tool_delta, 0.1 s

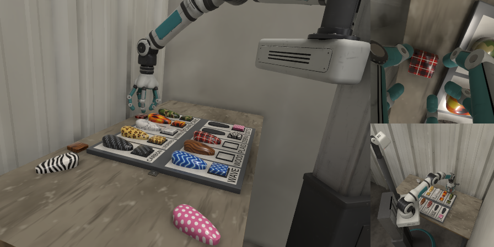R -151 279 1048, 0 100 0, 56 0 -83, 62, tips 0 -53 147, 35 -12 147, 15 21 141, -23 31 147, -50 -16 147. Base. Camera 330, 3 31 95, 100 -9 0

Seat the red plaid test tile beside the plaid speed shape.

R499500501500499501495t500500500i500500500m495493496r500500500l500500500
